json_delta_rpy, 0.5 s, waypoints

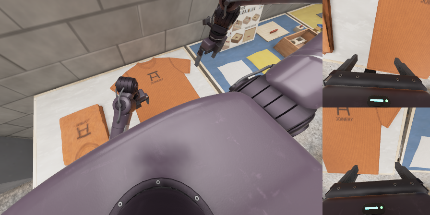R 379 -485 310, 0 0 -100, 0 -100 0, 110. L 373 -46 194, 0 0 -100, 0 -100 0, 110. Base. Head -31 67. Camera 104 -35 753, 33 -20 -92, -52 -85 0

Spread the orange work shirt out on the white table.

{"right": {"position": {"x": -0.1, "y": 1.3, "z": 0.7}, "rotation": {"roll": -0.1, "pitch": -0.1, "yaw": 0.0}}, "left": {"position": {"x": -0.5, "y": 2.1, "z": -0.5}, "rotation": {"roll": -0.1, "pitch": 0.0, "yaw": 0.0}}, "base": {"forward": 10.5, "left": 37.2, "turn_left": -8.9}}
